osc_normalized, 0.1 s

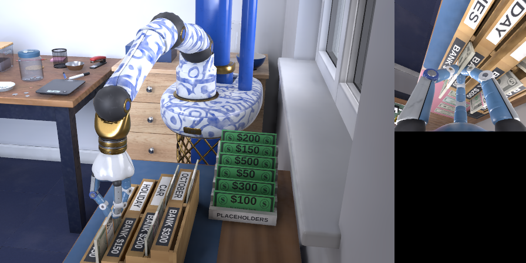R 712 0 99, 8 -2 -100, -15 99 -3, 1, tips 0 -11 147, 5 5 146, -5 5 145. Base. Camera 1454 405 650, -88 -25 -39, -28 96 1

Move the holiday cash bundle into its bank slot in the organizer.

[0.001, -0.002, -0.014, 0.000, 0.000, 0.000, 0.68, 0.000, 0.000, -0.006, 0.007, -0.007, 0.006, 0.000, -0.006, 0.000, 0.000, 0.000, 0.000]
